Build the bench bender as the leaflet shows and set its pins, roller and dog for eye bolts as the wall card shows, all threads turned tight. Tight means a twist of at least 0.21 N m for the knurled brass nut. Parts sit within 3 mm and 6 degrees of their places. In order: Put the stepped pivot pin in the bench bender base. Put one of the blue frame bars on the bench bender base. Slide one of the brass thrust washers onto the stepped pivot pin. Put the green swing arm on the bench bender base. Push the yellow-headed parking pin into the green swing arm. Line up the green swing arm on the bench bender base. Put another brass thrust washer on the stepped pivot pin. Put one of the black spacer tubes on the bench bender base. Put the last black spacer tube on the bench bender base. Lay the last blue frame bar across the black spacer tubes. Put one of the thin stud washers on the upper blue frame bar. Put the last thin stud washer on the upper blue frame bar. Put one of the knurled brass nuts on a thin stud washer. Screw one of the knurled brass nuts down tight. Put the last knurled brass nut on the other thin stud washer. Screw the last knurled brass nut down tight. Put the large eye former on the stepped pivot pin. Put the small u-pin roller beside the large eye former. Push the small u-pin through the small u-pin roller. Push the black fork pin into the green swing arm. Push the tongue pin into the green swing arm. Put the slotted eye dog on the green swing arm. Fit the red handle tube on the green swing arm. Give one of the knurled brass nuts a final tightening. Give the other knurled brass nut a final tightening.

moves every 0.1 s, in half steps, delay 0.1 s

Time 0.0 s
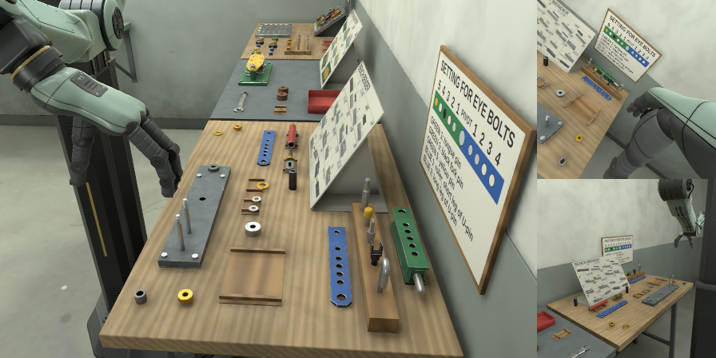C530 R443580387500600500600500498115t519487648i527625649m505626650r484626645e412542467

hold
E509490
E531468
E554444
E564433
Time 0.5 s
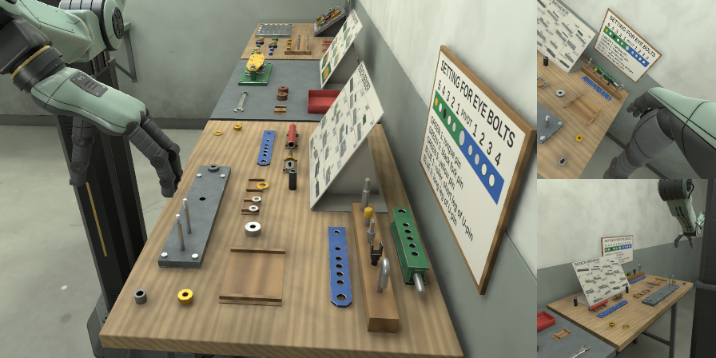C530 R443580387500600500600500498115t519487648i527625649m505626650r484626645e412542467

E553444
hold
hold
hold
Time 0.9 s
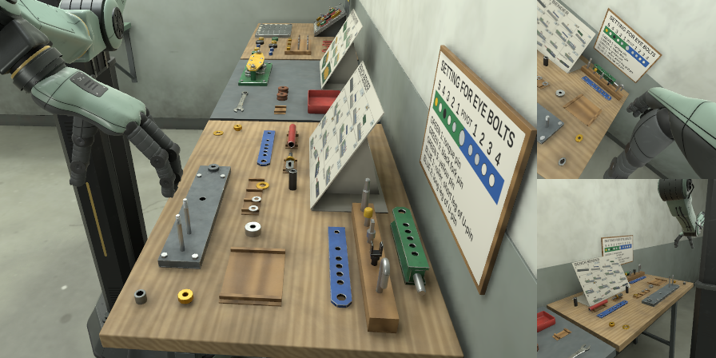C530 R443580387500600500600500498115t519487648i527625649m505626650r484626645e412542467

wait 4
Rm500499500
Ri498500500m500482499r500490501
Ri495500500m500452485r500456495
Ri493500499m502436458r502427464
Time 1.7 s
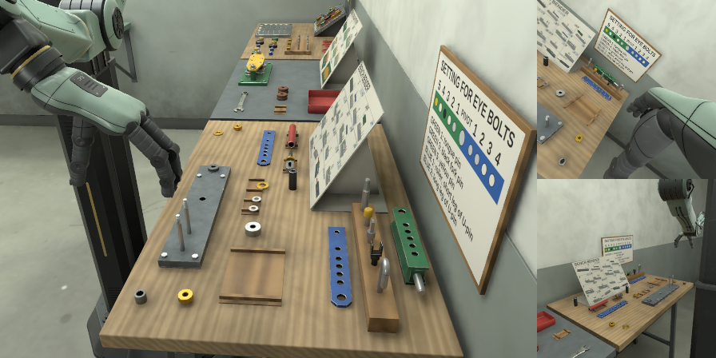C530 R443580387500600500600500498114t519487648i526625649m505614649r484620646e412542467

Rm503449444r503437441
Rm503476457r503469446
Rr501494471
Rm500498494r500500489
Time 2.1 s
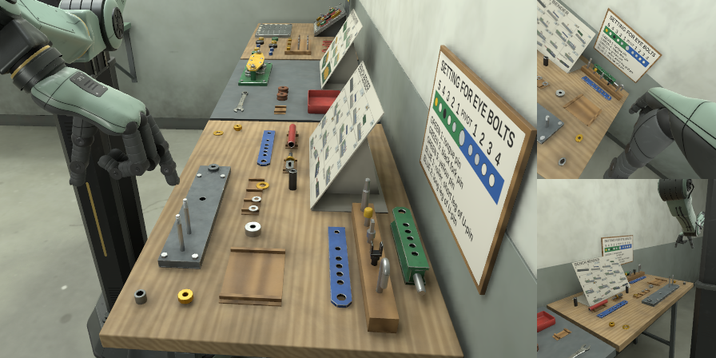C530 R443580387500600500600500498083t519487647i520625648m508554596r486548592e412542467

Rm500499498r500500494
hold
hold
hold
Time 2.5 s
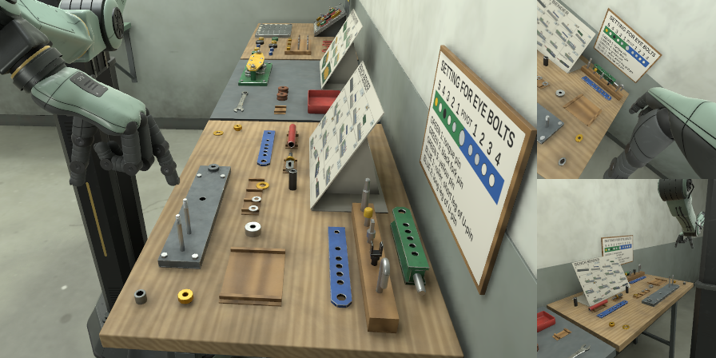C530 R443580387500600500600500498083t519487647i520625648m508552590r486548580e412542467

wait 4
R525508509500502500500t500501501i499493502
R551516517500504500500t500504501i499489502
R574526527500506500500t500508501i500487501
R591530531500508500500t500510501i500488500
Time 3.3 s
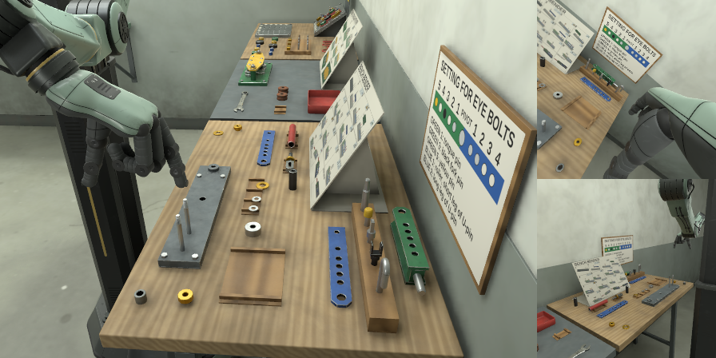C530 R449581389500600500600500496079t520488648i519619650m508552590r486548580e415545468

R598534533500510500500t500510501i500490500
R596534534500510500500i500490500
R596534534500508500500t500505499i500489500
R596534534500508498500t500503498i500489500
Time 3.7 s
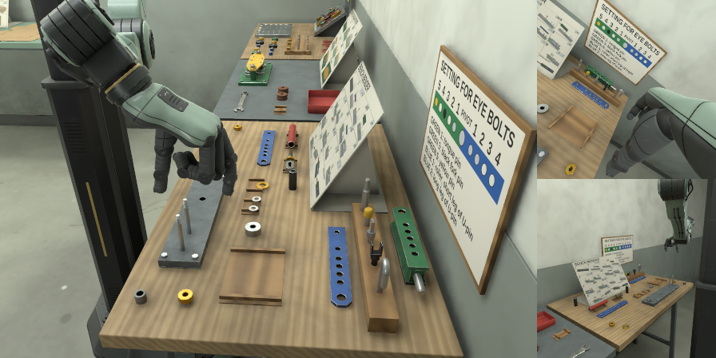C530 R472590397499600500599501488057t520501650i519602650m508552590r486548580e428557477

R595534532500510498500t500506499i500489500
R598532533500510500500t500509500i500489500
R598532533500508500500t500511500i501489500
R598534533498508498500t500511500i501489500
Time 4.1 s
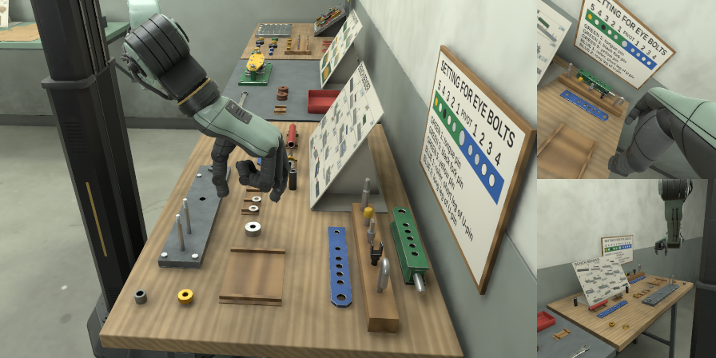C530 R494597404499600501598501481043t520509649i520589650m508552590r486548580e439561484

R595534532498508498500t500511500i500495500
R595534532500508498500t500511500i500495500
R596532534500510498500t500511500i500496500
R596532534498510500500t500511500
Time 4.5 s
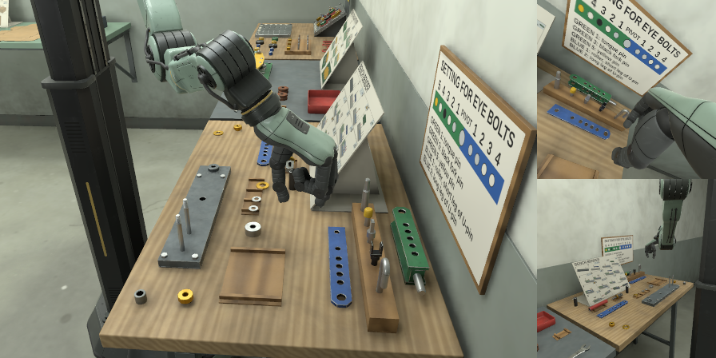C530 R513604410500600501597500476027t520521649i520581650m508552589r486548580e446563488

R595532532498508500500t500507500i500499500
R591530531500508498500t500508498i501490497m500500499r500500499
R578526526500508498500t500501500i500499500m500501500r500501500
R560522521498506498500t500502500i500502500
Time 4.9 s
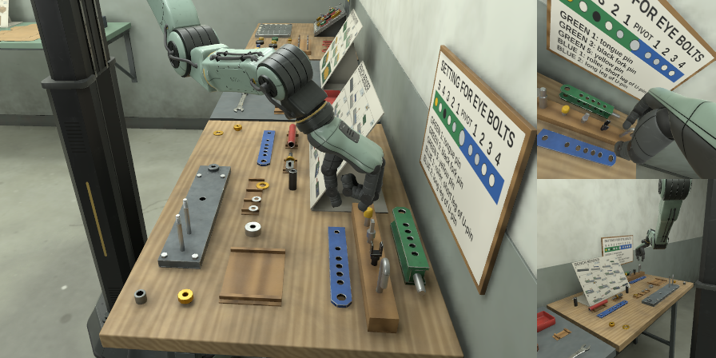C530 R537612418499600501595501468011t520533648i521573649m508552589r486548579e459560493

R542514513498504498500t500506499i500496499m500500499r500500499
R526508508t502520494i503482494m500500496r500500497
R511502504t500501501i500502501m500499500r500500501
R502500502t499495502m500500502r500500502
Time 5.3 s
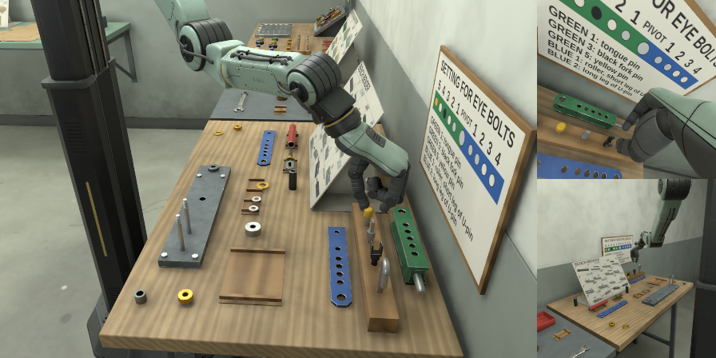C530 R545615421500600500594500466002t520540647i522569648m508553588r486549578e462559494

hold
Ri499505501
B499500501
B495500508
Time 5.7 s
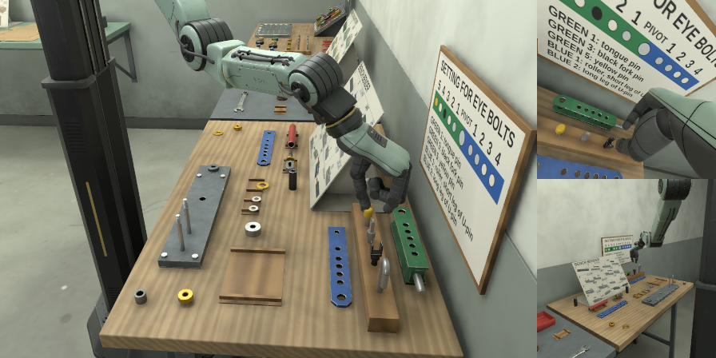C530 R545615421500600500594500466011t519535649i521577650m508553590r486549580e462559495

B486500521
R498498502 B477499535
R497496505 B470499546
B466498551
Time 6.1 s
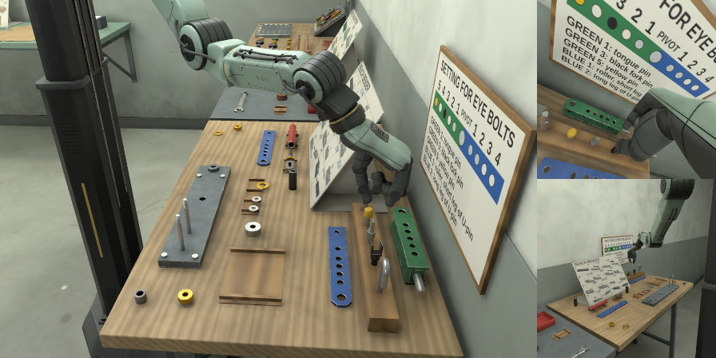C530 R549615434500600500596500474011t519535649i521578650m508553590r486549580e459559502

R498498502 B465498551
B469499546
B475499536
R502502496 B483499526
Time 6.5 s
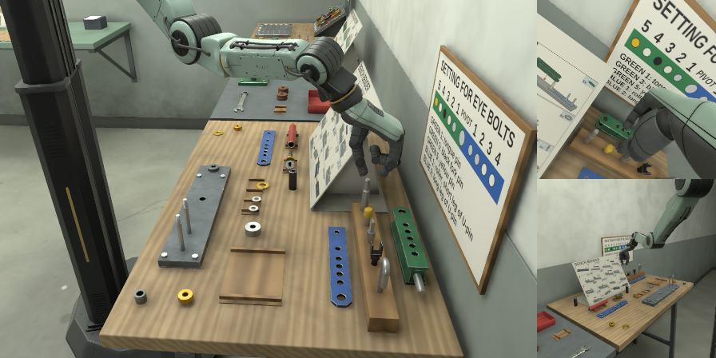C530 R551615456500600500599500487011t519535649i521578650m508553590r486549580e454559510

B492500511
R502502498
R502502498
hold
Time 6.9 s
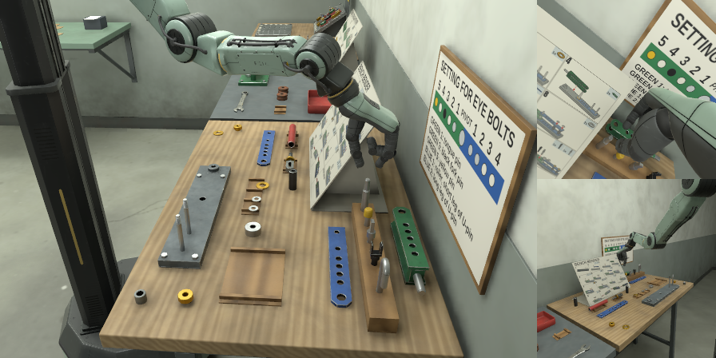C530 R551615463500600500600500491011t519535649i521578650m508553590r486549580e451559512

hold
hold
hold
hold
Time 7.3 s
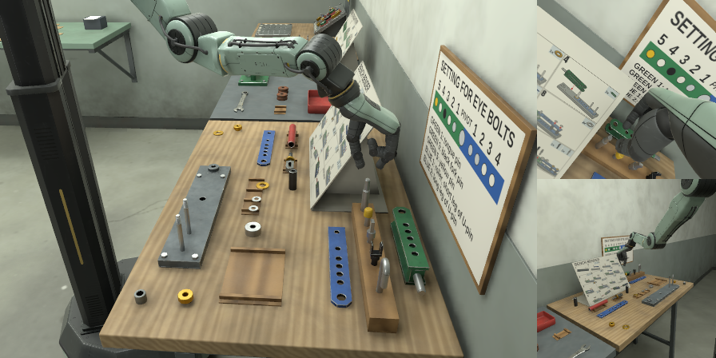C530 R550615463500600500600500491011t519535649i521578650m508553590r486549580e451559512

hold
R502516500
R500528500
R500528500
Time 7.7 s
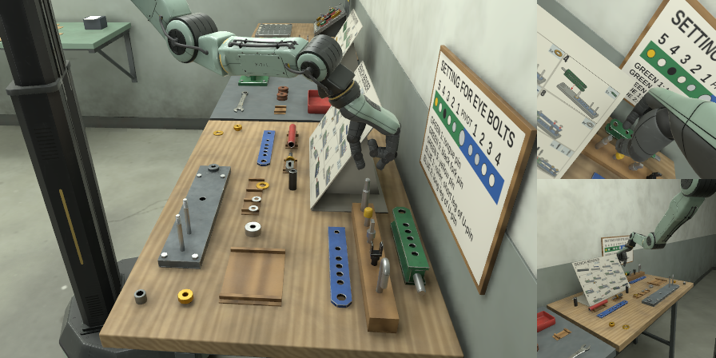C530 R551617463500600500600500491011t519535649i521578650m508553590r486549580e452558512

R502520500
hold
R500502502
hold
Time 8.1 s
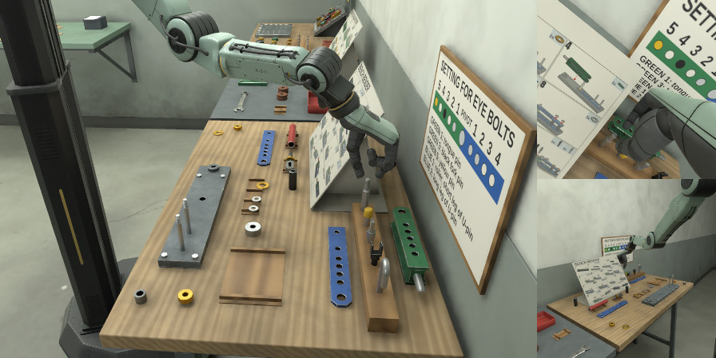C530 R551621463500600500600500491011t519535649i521578650m508553590r486549580e452558512

hold
hold
hold
R500514506
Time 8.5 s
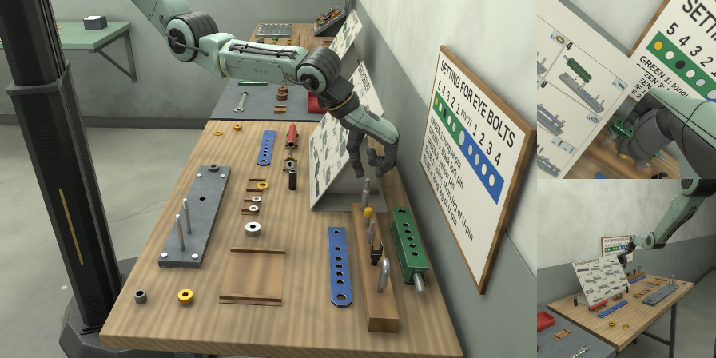C530 R551621463500600500600500491011t519535649i521578650m508553590r486549580e452558512

R500528512
R500532512500502500500
R500528510
R498522504
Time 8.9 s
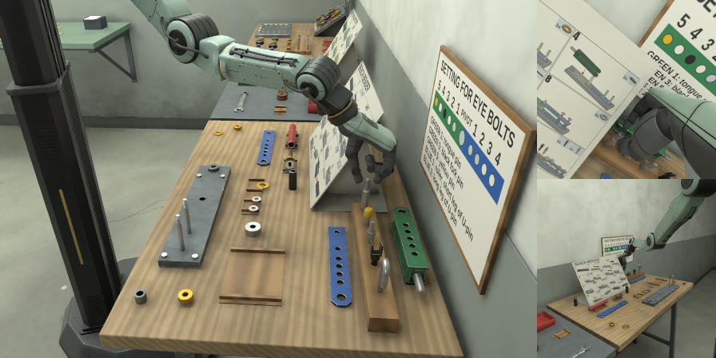C530 R551627465500600500600500491011t519535649i521578650m508553590r486549580e452559513

R498516500
hold
R500502500
hold
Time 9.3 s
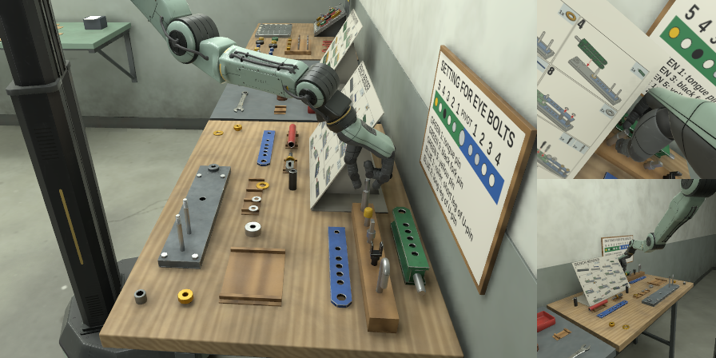C530 R551630465500600500600500491011t519535649i521578650m508553590r486549580e452559513

Rt500505500i500496500
Rt500506500i500494500
Rt500506500
Rt500505500i501494500
Rt500505500i501494500
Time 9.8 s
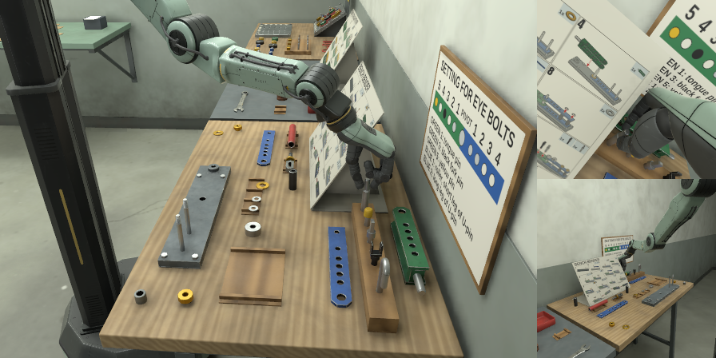C530 R551630465500600500600500491002t519541649i521572651m508553590r486549580e452559513

Rt500505500i501494500
Rt501503499i501496499r500500499
Rt501508497i501491497m500500497r500500497
Rt502514495i502487495m500499496r500500496
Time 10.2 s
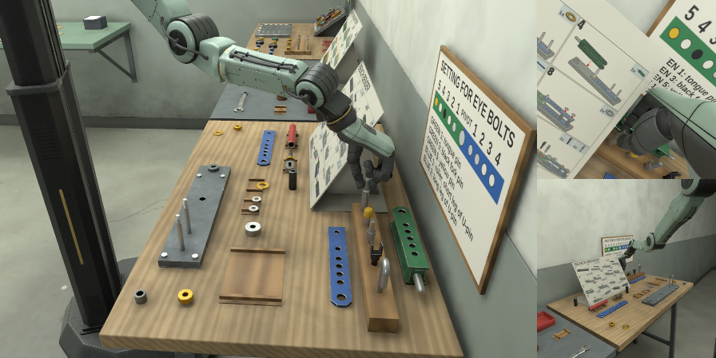C530 R551630465500600500600500491000t519542649i522569651m508553589r486549579e452559513

Ri502486495
Rt502516495i503485495m500500496r500500497
Rm500500496r500500497
Rm500500496r500500497
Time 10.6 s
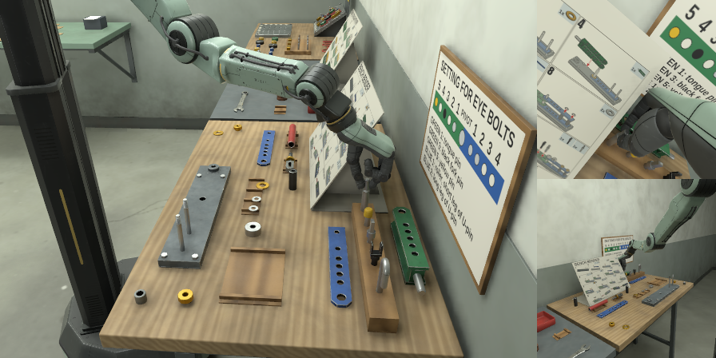C530 R551630465500600500600500491000t520543649i522569651m508552584r486549575e452559513

Rm500500496r500501497
Rm500500496r500501497
R500490500
R500474500m500500497r500501497
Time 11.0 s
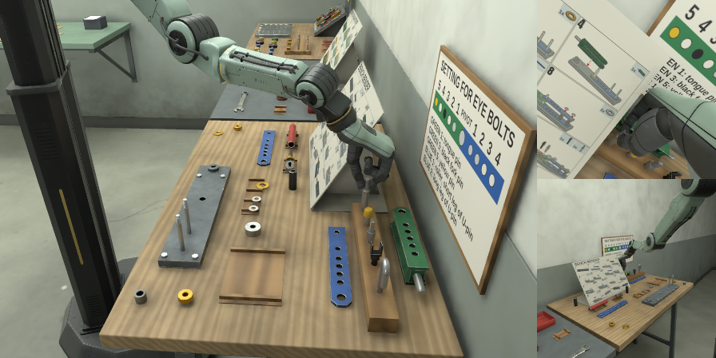C530 R551629465500600500600500491000t520543649i523569651m508552579r486550571e451560513

R500462500
R496458502t502515495m500501498r500501497
R480466505
R454482508
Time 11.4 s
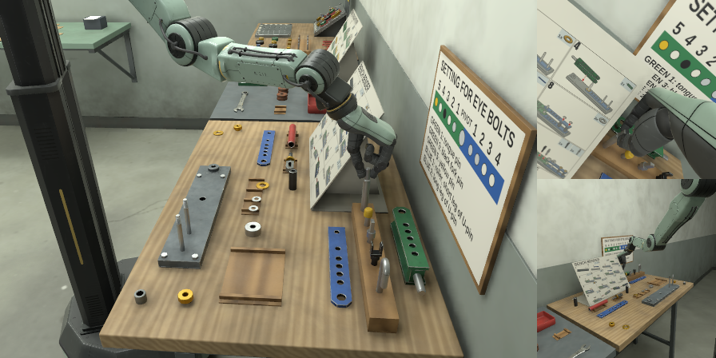C530 R549621466500600500600500491000t520543649i523569651m508553577r486551568e449563515

R433496513
R419498519
R411498520
R403500520
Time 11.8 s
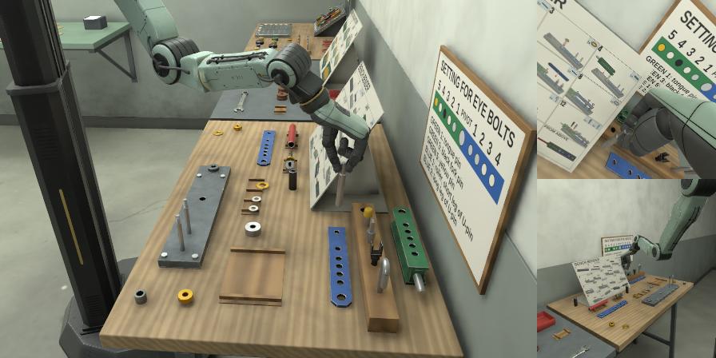C530 R532620469501600499600499490000t520544649i523569651m508553577r486551567e435577521

R397500522
R393502522
R393502522
R395500524
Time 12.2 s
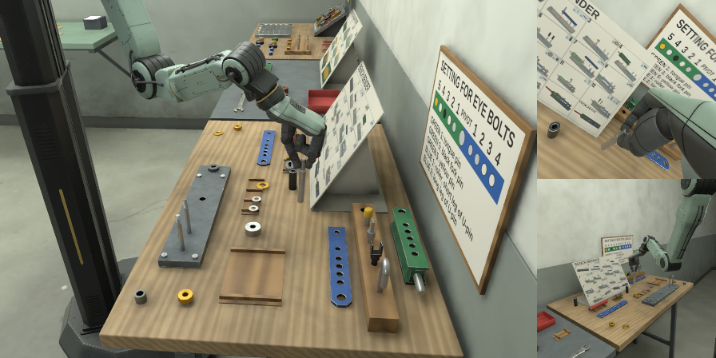C530 R509620474501600499600499490000t520544649i523569651m508553577r486551567e419588530

R395500522
R393502522
R393502522
R393500522
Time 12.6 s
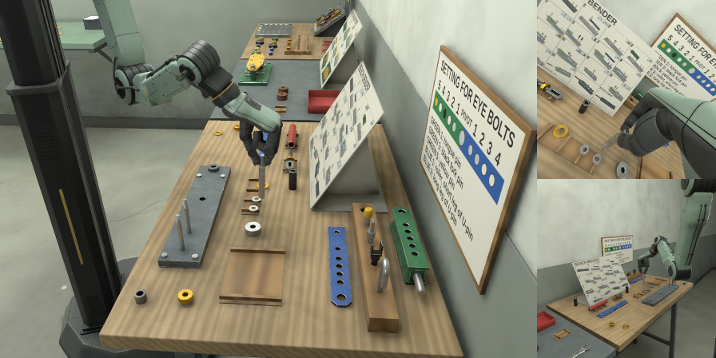C530 R488620479501600499600499490000t520544649i523569651m508553577r486551567e407594537

R395500522
R397500522
R401502522
R415504519
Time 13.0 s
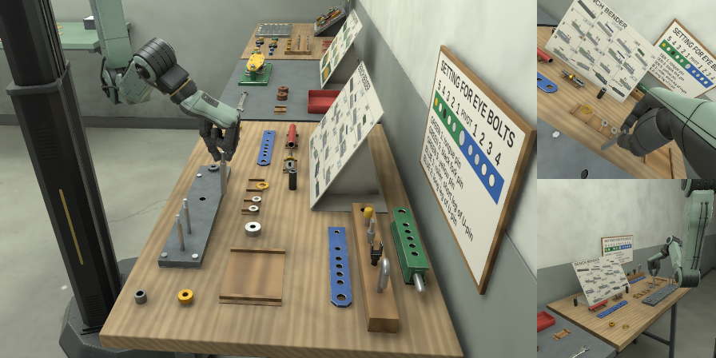C530 R462620484501600499600499490000t520544649i523569651m508553577r486551567e392598551

R433506513
R462512506
R486518501t503514495m500501499r500501500
R496514500
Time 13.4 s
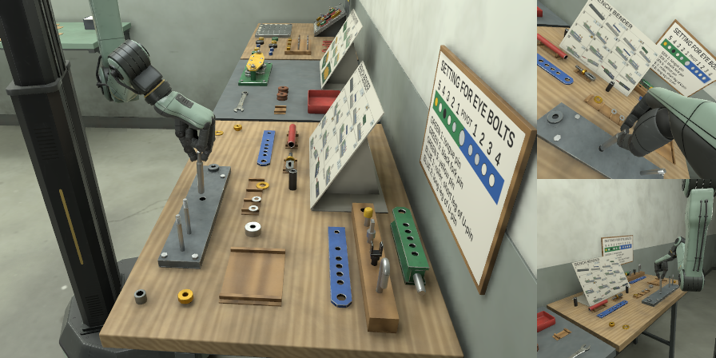C530 R452623486501600500600499490000t520544649i523569651m508553576r486551567e389598556

hold
hold
hold
hold
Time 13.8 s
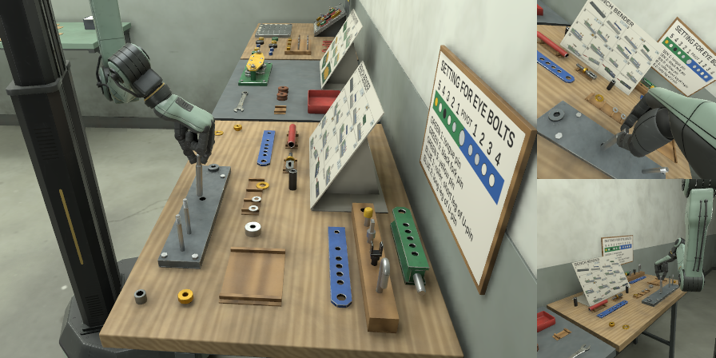C530 R452623486500600500600500491000t521544648i523569651m508554576r486552567e389598557

hold
hold
R500502498500500496500
R498504498500500490500
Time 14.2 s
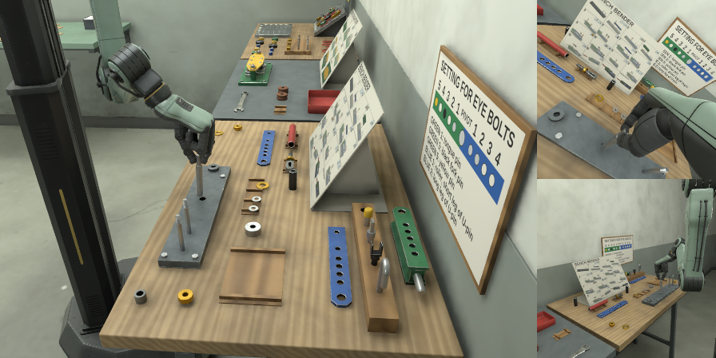C530 R452624486500600500600500491000t521544648i523569651m508554576r486552567e389598557

R496506498500500490500
R496508498500500494500
R500510500
R500510502
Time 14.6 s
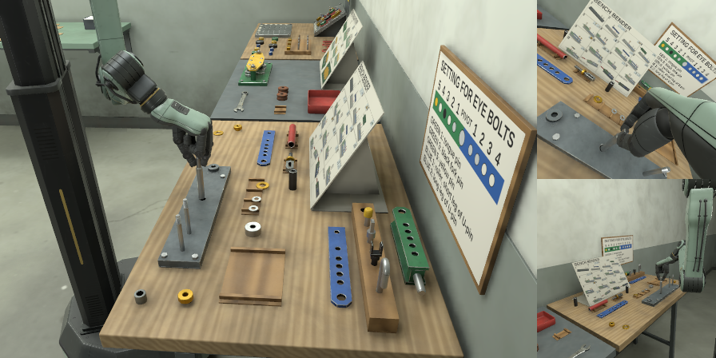C530 R452626486506600500599494491000t521544648i523569651m508554576r486552567e388599559

R500512500
R500512500
R500510500
R500508500
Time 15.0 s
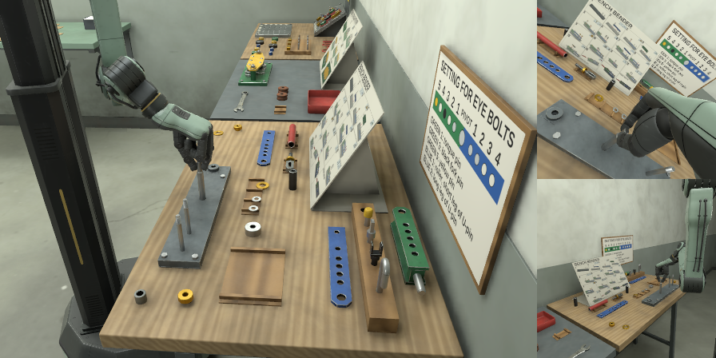C530 R452628486506600500599494491000t521544648i523569651m508554576r486552567e387599559

R500508500
R500506500
hold
R500500500
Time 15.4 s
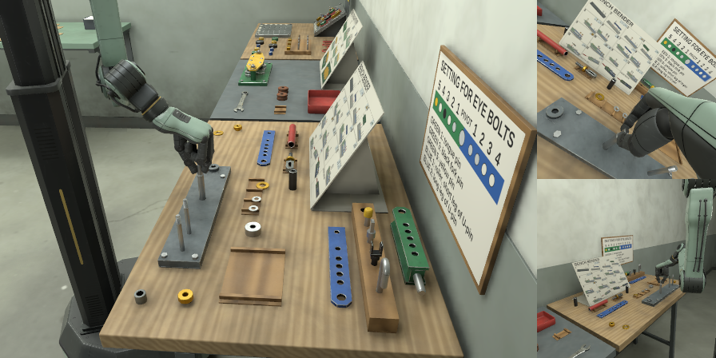C530 R452630486506600500599494491000t521544648i523569651m508554576r486552567e387599560

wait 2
Rt501507498i501492497
Rt500501500i500499500
Rt500499500i500501500
hold
Rt500499500i500501500
Rt500499500
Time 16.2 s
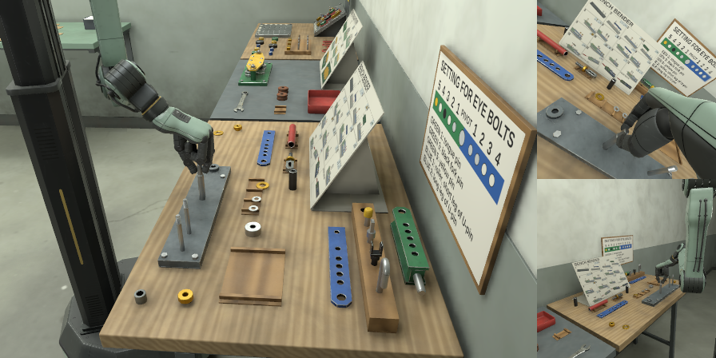C530 R452630486506600500599494491002t521542649i523571651m508554576r486552567e387599560

Rt500495500i499505500m500500501r500500501
Rt500492500i499507499m500500502r500498505
Rt499494500i498505499m500498508r500497508
Rt499498500m500499505r500497508
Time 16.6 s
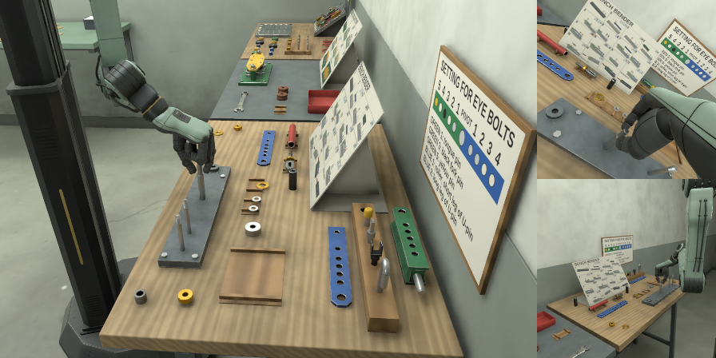C530 R452630486506600500599494491010t520536649i522576651m508554577r486550570e387599560

Rm500499508r500499506
Rm500500506r500500504
Rm500500506r500500503
hold
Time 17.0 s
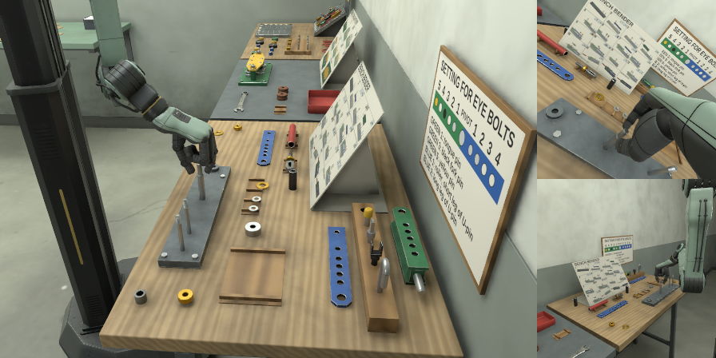C530 R452630486506600500599494491010t520535649i521577650m508552586r486549578e387599560

Rm499500502
hold
hold
Rm500500501
